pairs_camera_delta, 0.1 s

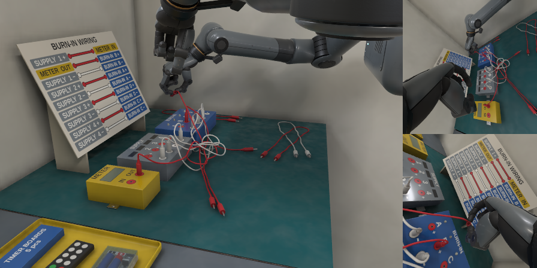R -89 -130 1148, -16 84 52, -96 0 -30, 0, tips 16 37 108, 25 58 109, 6 45 64, -14 42 57. L -54 -123 707, -16 90 40, 21 42 -88, 7, tips 17 -30 108, 25 -63 109, 6 -44 75, -13 -40 66. Base. Camera 424, 0 -94 -35

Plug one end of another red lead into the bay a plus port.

R: position x=+2 y=+2 z=-7 rotation rx=-9.0 ry=+2.5 rz=-3.9 grip=+1 thumb thumb_x=+6 thumb_y=+20 thumb_z=-12 index index_x=-1 index_y=-19 index_z=-14 middle middle_x=+0 middle_y=+0 middle_z=+0 ring ring_x=+0 ring_y=+1 ring_z=-1 | L: position x=+0 y=+0 z=+0 grip=+1 thumb thumb_x=+0 thumb_y=+0 thumb_z=+0 index index_x=+0 index_y=+0 index_z=+0 middle middle_x=+0 middle_y=+0 middle_z=+0 ring ring_x=+0 ring_y=+0 ring_z=+0 | base forward=+0 left=+0 turn_left=+0.0
